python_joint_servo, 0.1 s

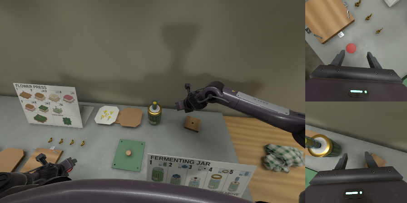R joints 72 45 -87 101 -54 -29 -68, 565 -121 1033, 47 18 -87, 37 -93 0, 54. L joints 38 104 -115 125 8 -41 -54, 197 471 911, 29 33 -90, 74 -67 0, 70. Torso joints 887. Base. Head 6 50. Camera 130 9 1593, 63 6 -77, 10 -100 0
right.servo_j([1.251, 0.787, -1.510, 1.761, -0.945, -0.502, -1.186])
right.gripper.move(0.054)
left.servo_j([0.671, 1.808, -2.010, 2.181, 0.138, -0.716, -0.949])
left.gripper.move(0.070)
torso.move(0.887)
base.move(0.000, 0.000, 0.000)
head.move(0.099, 0.880)

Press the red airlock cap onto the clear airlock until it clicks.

right.servo_j([1.251, 0.787, -1.510, 1.760, -0.944, -0.502, -1.187])
left.servo_j([0.657, 1.758, -2.032, 2.087, 0.154, -0.684, -0.875])
head.move(0.100, 0.877)
